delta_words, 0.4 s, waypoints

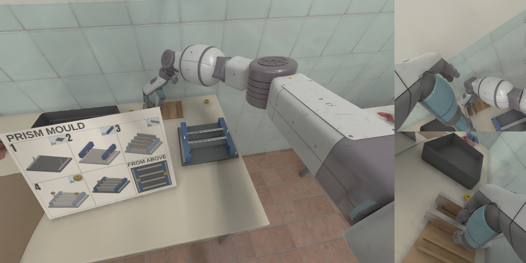R -218 536 652, 0 100 0, -99 0 -15, 10, tips 22 42 153, 30 72 154, 6 73 154. L -36 -13 463, 0 100 0, 20 0 -98, 119, tips 22 14 152, 30 -130 154, 6 -130 154. Base. Head -11 49. Camera 575, 0 75 66, 100 0 0

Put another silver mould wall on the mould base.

R right 0 close 10t503525491i499482493m500491496 L right 0 B500500500 E500500
